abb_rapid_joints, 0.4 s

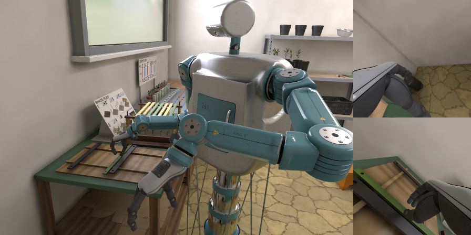R joints -21 11 26 113 -5 -56 36, 302 -496 852, 9 -10 -99, 66 -74 13, 17, tips 16 32 124, 21 63 125, 4 64 125. L joints 70 49 -74 111 43 -75 63, 514 211 1052, 0 0 -100, -100 0 0, 96, tips 15 12 123, 21 -106 124, 4 -106 125. Torso joints 415. Base. Camera 770 628 1456, -57 -76 -32, -80 60 3
T_ROB_R: MoveAbsJ [-21.1,11.3,25.8,112.9,-4.7,-56.4,36.4], vmax, fine, tool0;
T_ROB_R: g_MoveTo 16.7;
T_ROB_R: Set_thumb [15.7,31.7,123.8];
T_ROB_R: Set_index [21.0,62.5,125.0];
T_ROB_R: Set_middle [4.2,64.1,125.1];
T_ROB_L: MoveAbsJ [70.2,49.3,-74.1,111.0,43.1,-74.9,62.6], vmax, fine, tool0;
T_ROB_L: g_MoveTo 96.0;
T_ROB_L: Set_thumb [15.2,12.0,123.1];
T_ROB_L: Set_index [21.2,-105.7,124.2];
T_ROB_L: Set_middle [4.1,-106.2,125.3];
Set_torso [415.2];
Set_base [0.0,0.0,0.0];

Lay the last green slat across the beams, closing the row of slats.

T_ROB_R: MoveAbsJ [-22.9,12.5,23.4,112.1,-8.4,-53.2,41.6], vmax, fine, tool0;
T_ROB_R: g_MoveTo 20.2;
T_ROB_R: Set_thumb [15.1,29.8,124.1];
T_ROB_R: Set_index [21.3,63.9,125.3];
T_ROB_R: Set_middle [4.2,63.9,124.9];
T_ROB_L: MoveAbsJ [70.1,49.2,-74.2,110.9,43.1,-74.9,62.6], vmax, fine, tool0;
